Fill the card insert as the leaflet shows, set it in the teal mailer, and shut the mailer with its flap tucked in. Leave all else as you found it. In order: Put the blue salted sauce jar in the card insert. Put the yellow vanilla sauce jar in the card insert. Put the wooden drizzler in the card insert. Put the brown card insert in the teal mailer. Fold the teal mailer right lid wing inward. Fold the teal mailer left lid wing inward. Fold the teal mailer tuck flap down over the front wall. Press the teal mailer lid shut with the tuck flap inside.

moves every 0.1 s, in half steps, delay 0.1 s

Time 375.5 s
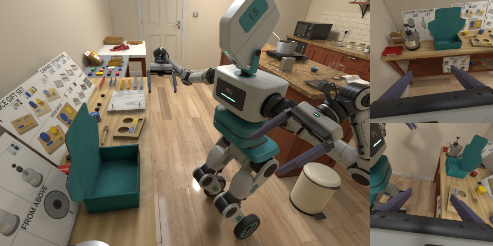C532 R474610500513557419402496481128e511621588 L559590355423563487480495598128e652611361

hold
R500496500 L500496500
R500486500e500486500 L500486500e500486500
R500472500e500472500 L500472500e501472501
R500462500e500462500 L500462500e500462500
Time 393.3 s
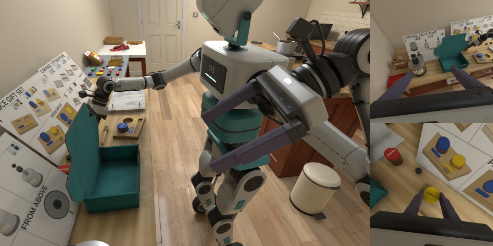C532 R389642433462586467436500577051e467598508 L512556323422563501497495600128e604577313

R500500500500500500500
hold
hold
hold
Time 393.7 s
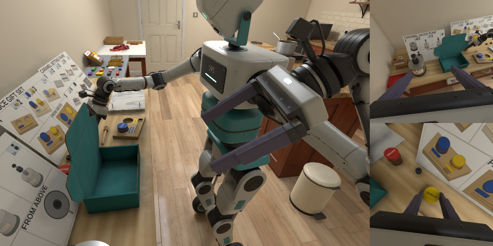C532 R389642433461586467436500577051e467598508 L512556323422563501497495600128e604577313

hold
R500472500
R503444503
R517430522500504500500
R536436543500508500500
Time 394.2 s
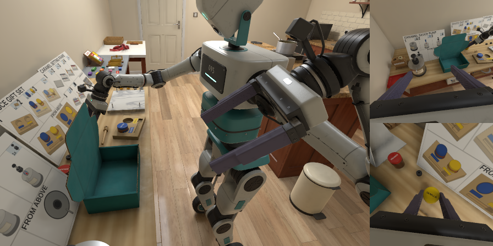C532 R390634434461586468436500577051e465595509 L512556323422563501497495600128e604577313

R552454564500510500500e522504563
R562476577499512499500
R566486581500514497500
R568486582501514499500
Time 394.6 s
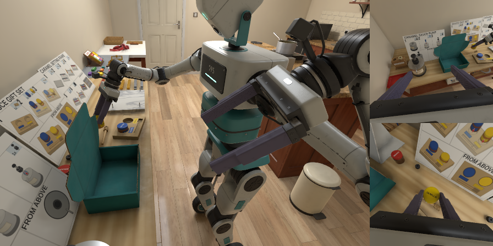C532 R404625451458586472444500583051e472595527 L512556323422563501497495600128e604577313

R568488582501514499500
R566494584500514497500
R565512580500512497500
R561530573500512500500
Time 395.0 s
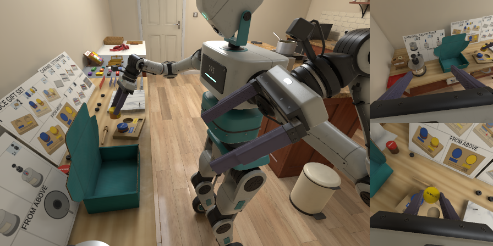C532 R419624469455586476453500588051e485591546 L512556323422563501497495600128e604577313

R548538557500510500500
R530536538501506499500
R516522518
hold
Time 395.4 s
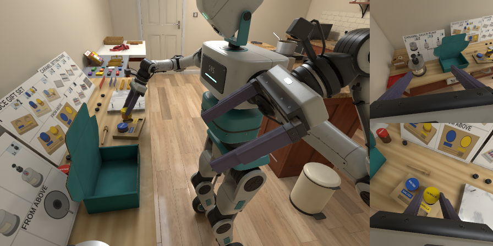C532 R426631478454586479458500591051e494586556 L512556323422563501497495600128e604577313

hold
hold
R499516501
R497530503
R499532501
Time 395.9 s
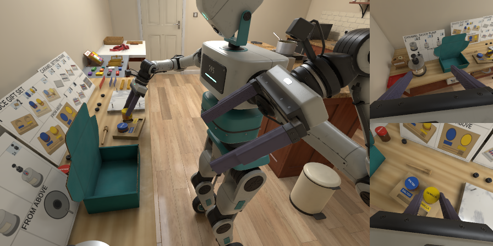C532 R426633478455587479458500591051e495586556 L512556323422563501497495600128e604577313

R500528500
R500524500
R500524500500500500519
R500514500
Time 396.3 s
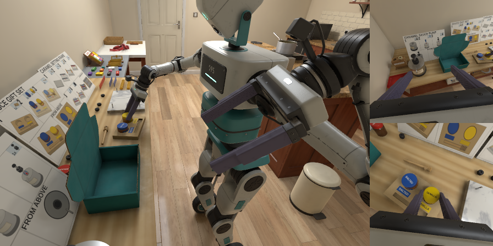C532 R426640479455587479457500591051e497589556 L512556323422563501497495600128e604577313

hold
hold
hold
hold
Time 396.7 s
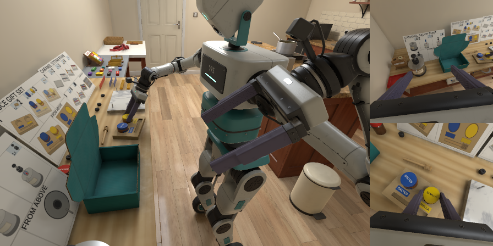C532 R426641479454586479457500591070e497589556 L512556323422563501497495600128e604577313

hold
hold
R500474497
R497450494500496500495
R490452485500484500500
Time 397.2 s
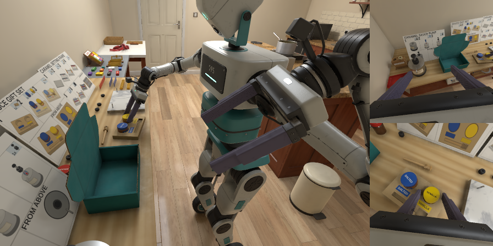C532 R426637478454586478457500590070e495587556 L512556323422563501497495600128e604577313

R483468475500472500491
R478484471500466500500
R480492469500466500495
R480496469499466501500
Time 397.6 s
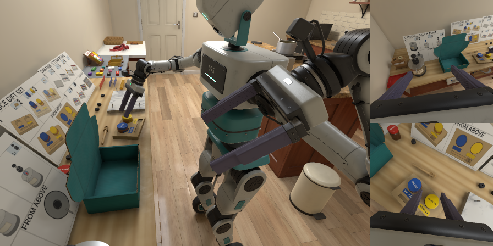C532 R422631473460587470439500579056e491588553 L512556323422563501497495600128e604577313

R481496471499464501496
R480496472500464500500
R480498472500466500495
R481498471500466500500
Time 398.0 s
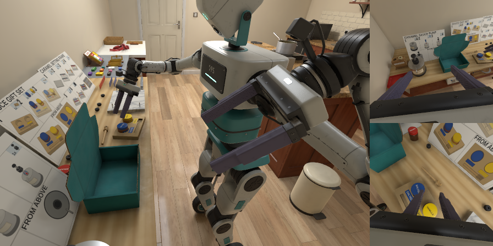C532 R417631466470586460420500559047e485590547 L512556323422563501497495600128e604577313

R483496472500466500496
R481496473500466500500
R481496473500466500495
R481496473500466500500
